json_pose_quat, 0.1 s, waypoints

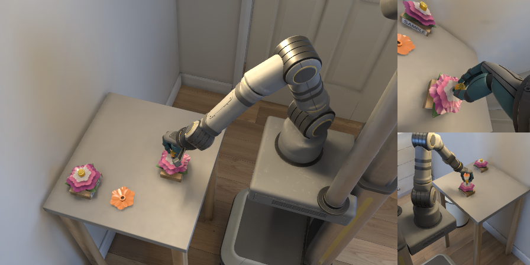R 429 130 99, 0 0 -100, 86 -50 0, 15, tips 13 24 104, 18 52 105, 3 52 105. Base. Camera 164 755 1131, 17 -57 -81, -96 -29 0
{"arm": {"position": [0.429, 0.130, 0.099], "rotation": [0.001, 0.867, 0.498, 0.002], "gripper": 0.015, "thumb": [0.013, 0.024, 0.104], "index": [0.018, 0.052, 0.105], "middle": [0.003, 0.052, 0.105]}, "base": [0.000, 0.000, 0.000]}

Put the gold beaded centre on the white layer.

{"arm": {"position": [0.429, 0.130, 0.096], "rotation": [0.003, 0.865, 0.501, -0.008], "gripper": 0.000, "thumb": [0.013, 0.029, 0.103], "index": [0.017, 0.049, 0.104], "middle": [0.003, 0.050, 0.104]}, "base": [0.000, -0.001, 0.000]}
